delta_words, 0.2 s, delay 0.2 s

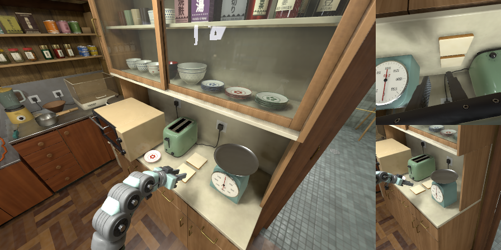R -37 593 453, 51 60 61, -80 9 59, 34. Base. Camera 1544, 0 55 83, 100 0 0

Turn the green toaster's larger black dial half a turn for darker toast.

R right 0 tipaway 0 B499617501
